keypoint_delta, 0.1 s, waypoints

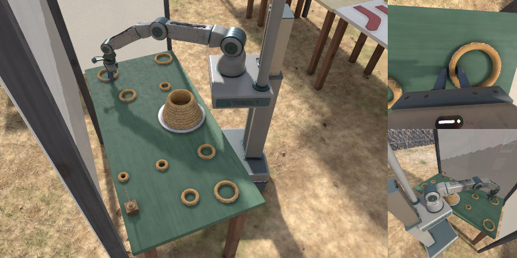R -520 1190 1479, -15 99 -3, -48 -5 87, 27. Base. Camera 1207, 0 75 66, 100 0 0

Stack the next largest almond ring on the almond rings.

R500500501497500503503501492 B500500500
